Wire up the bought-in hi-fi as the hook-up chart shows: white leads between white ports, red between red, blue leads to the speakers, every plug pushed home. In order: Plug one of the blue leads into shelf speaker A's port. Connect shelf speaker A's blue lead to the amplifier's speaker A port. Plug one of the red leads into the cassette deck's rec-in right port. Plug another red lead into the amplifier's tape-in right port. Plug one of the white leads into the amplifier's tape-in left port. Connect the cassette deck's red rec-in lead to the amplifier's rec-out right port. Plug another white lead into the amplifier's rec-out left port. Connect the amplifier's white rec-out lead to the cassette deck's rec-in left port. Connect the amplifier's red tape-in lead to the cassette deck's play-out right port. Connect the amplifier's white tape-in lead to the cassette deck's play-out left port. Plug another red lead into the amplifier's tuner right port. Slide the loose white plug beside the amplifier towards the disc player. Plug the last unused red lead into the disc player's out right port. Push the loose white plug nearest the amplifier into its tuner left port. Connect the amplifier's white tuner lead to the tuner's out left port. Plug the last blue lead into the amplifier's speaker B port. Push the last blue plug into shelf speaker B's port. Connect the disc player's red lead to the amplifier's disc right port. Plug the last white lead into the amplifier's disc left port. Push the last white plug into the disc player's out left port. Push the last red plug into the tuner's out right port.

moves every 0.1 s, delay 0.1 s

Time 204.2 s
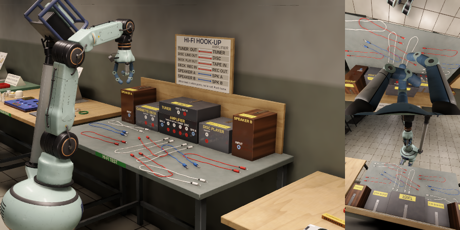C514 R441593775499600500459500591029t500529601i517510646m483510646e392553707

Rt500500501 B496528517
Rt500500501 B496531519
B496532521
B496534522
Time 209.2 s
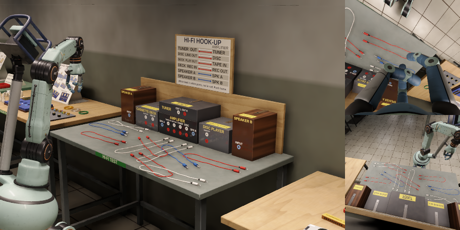C514 R370620847501600499432501574029t500528603i517510646m483510646e351580767

R520524522494499493500
R525531528492499491500
R529535532490499490500
R531538535489499490500
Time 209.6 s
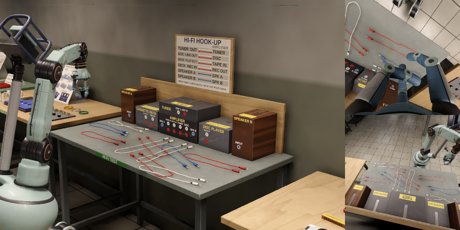C514 R379631856511599488432517572029t500529602i517510646m483510646e353583784

R532539535489499489500
R532540535489499488500
R531539535490499488500
R532540535490498488500
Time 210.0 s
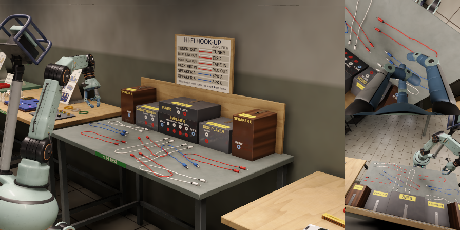C514 R394648871526592471436539566029t500528602i517510646m483510646e358594808

R532540535490498488500
R532540535490499488500
R530538533490499488500
R527535530491498490500
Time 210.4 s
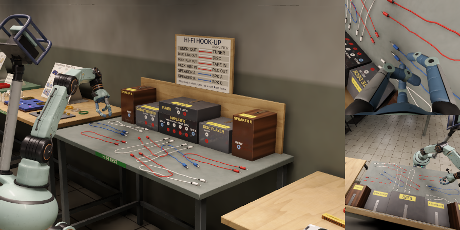C514 R408664885541581458443559557029t500529602i517510646m483510646e361614831

R522529525493499491500
R515520516495499493500
R509512510497499496500
R505505505
